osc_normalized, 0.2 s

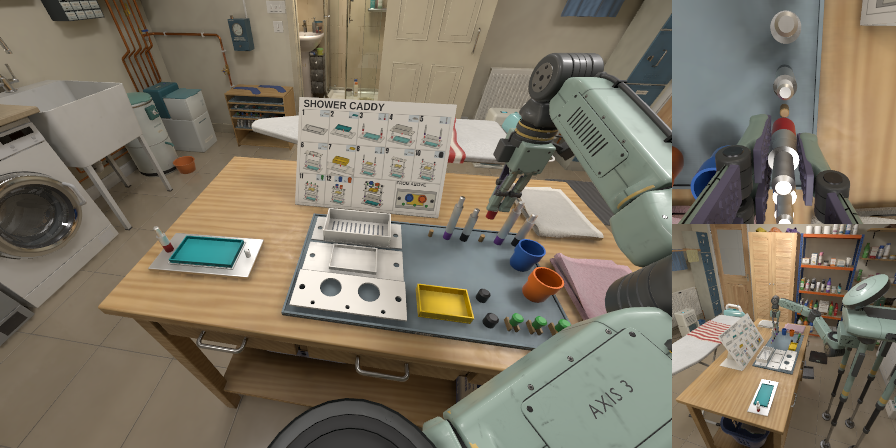R 751 -282 139, 0 0 -100, 100 -1 0, 17. Base. Head 8 42. Camera 238 12 493, 73 10 -68, 14 -99 0

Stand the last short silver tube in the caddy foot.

[-0.036, 0.139, 0.244, 0.000, 0.000, 0.000, 0.88, 0.000, 0.000, 0.000, 0.000, 0.000]
